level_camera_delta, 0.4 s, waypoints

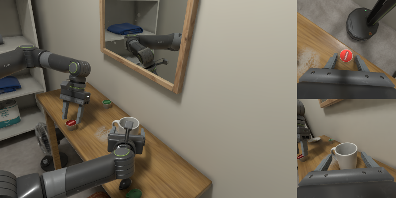R -31 498 616, 1 24 97, 100 0 -1, 94. L -271 533 715, -13 92 -36, -94 0 33, 57. Camera 581, 4 50 87, 100 -9 0

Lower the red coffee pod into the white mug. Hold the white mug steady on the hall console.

R501500504501500500494 L498510495500500500497
